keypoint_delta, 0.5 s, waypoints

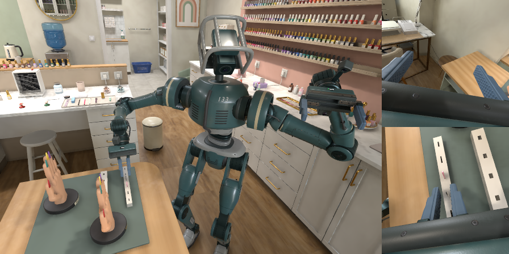R -255 594 711, 22 77 -60, -94 0 -34, 18. L 350 208 470, -36 23 -91, -93 2 37, 110. Base. Camera 652, 2 46 89, 100 -3 0

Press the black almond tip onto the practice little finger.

R500506500483500494517500506 B500500500
